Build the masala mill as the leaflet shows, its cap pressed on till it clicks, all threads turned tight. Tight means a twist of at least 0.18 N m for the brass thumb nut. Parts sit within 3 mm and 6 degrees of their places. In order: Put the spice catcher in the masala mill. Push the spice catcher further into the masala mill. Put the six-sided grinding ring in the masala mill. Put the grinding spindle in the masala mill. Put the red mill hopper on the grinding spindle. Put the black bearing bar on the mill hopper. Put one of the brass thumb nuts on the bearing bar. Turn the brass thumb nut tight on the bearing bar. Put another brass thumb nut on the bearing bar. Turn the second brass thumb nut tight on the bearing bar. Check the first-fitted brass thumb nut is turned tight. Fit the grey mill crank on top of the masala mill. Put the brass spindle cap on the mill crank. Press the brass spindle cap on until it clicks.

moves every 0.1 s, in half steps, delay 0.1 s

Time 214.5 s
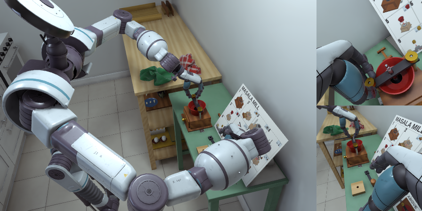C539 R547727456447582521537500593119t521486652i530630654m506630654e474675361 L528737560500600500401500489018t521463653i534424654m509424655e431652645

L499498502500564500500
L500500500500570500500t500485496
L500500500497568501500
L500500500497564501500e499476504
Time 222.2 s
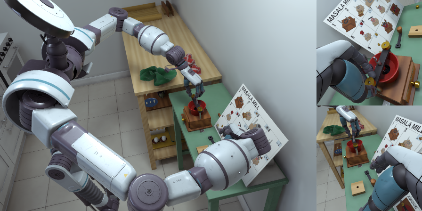C539 R547727456447582521537500593119t521486652i530630654m506630654e474676361 L528737561500600500420500560017t522461654i534424655m509424655e425649648

L500500500500560500500
L501500498499564502500
L501500498499572502500
L501500498499582502500
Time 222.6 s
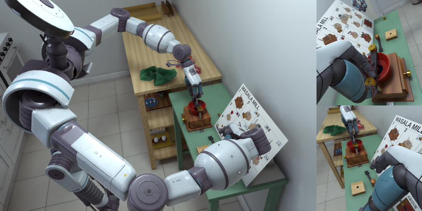C539 R547727456447582521537500593119t521486652i530630654m506630654e474675361 L528737561501600500451501587017t522461654i534424655m509424655e430650646

L500500500499592502500
L500500500501602503500
L501500498502608501500
L499500497502610501500
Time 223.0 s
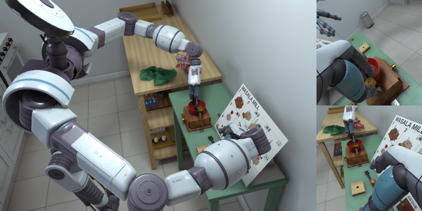C539 R547727456447582521537500593119t521486652i530630654m506630654e474675361 L528737561501600499512501599017t521461654i534424655m509424655e442656640

L499500497504610501500e591514436
L498500499504610501500
L498498499504606501500e579490441
L498500499506598502500
